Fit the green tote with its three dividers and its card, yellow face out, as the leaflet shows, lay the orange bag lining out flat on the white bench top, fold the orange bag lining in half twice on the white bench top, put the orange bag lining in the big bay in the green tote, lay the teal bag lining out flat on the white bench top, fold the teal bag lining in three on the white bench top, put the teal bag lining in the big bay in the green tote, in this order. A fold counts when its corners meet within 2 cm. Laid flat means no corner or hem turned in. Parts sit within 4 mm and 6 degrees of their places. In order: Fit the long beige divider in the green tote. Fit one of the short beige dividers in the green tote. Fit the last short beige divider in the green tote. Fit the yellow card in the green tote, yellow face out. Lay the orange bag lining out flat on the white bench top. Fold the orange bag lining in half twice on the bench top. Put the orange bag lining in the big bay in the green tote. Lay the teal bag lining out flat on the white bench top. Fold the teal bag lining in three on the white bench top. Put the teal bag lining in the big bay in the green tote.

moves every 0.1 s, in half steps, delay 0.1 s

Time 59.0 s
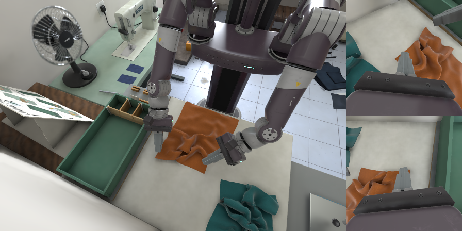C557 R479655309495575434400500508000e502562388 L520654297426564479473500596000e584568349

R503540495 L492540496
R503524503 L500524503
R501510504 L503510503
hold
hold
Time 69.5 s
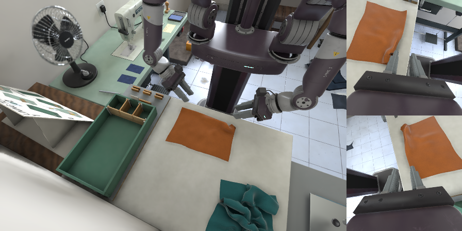C557 R511648369562570464449500414033e491543406 L557648348432569525534500594032e604545361

hold
L494500487500496500486
L475504458500492503500
R500500500 L460510437500490503481
L455512431501488504500
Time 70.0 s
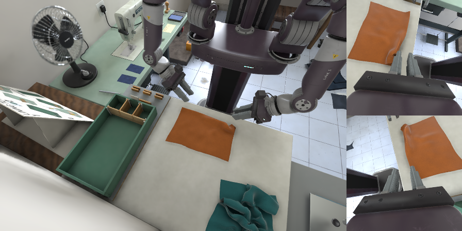C557 R511648370562570463449500414033e491542406 L554648342431568522531500595006e601548357

L460518437500488503495
L470528449500492503500
L481536469498494501500
L494540487498496501500
L505534509
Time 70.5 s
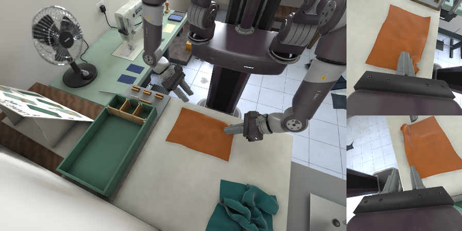C557 R511648369562570464449500414033e491542406 L545656329428567518524499597000e597557350

L515520527
L521508540
L522500544
L521500547
L521500547
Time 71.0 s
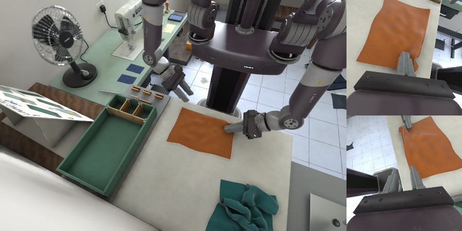C557 R511648369562570464449500414033e491542406 L549660337428567517523500597000e599557352

L522496544
L522486542
L520468536
L515444527
L509442516
